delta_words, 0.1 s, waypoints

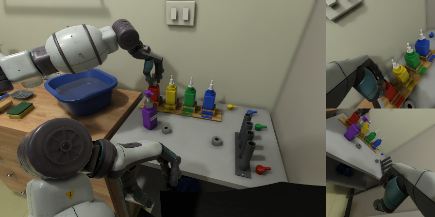R -19 395 248, 35 92 -17, 68 -12 72, 50, tips 22 23 154, 30 93 155, 6 93 154. L -50 370 771, 1 100 0, -59 1 -80, 23, tips 22 -36 152, 31 -79 154, 6 -80 154. Base. Camera 1306, -1 57 82, 100 2 0

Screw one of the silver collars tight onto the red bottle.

R right 1 away 1 open 1t500500500i500499500m500500500 L left 1 down 12 cw 1 close 15t503465487i499523492m500513495 B500500500
